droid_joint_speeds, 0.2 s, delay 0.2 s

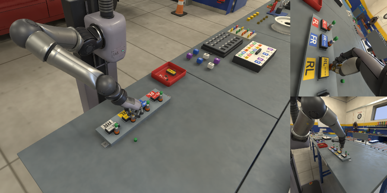R joints 160 57 4 123 132 25 147, 428 -189 904, 0 0 -100, 65 76 0, 6, tips 12 28 105, 19 43 104, 5 50 106, -8 36 47. Torso joints 714. Base. Camera 830 -577 1524, -49 55 -68, 72 69 4

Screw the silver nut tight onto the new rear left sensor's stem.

[-0.91, 0.40, 1.08, -0.62, 0.51, 1.19, -1.74, 0.83, 0.000, -0.015, 0.000, 0.000, 0.018, 0.001, 0.000, 0.015, 0.001, 0.000, 0.000, 0.000, -0.001, 0.000, 0.000, 0.00]
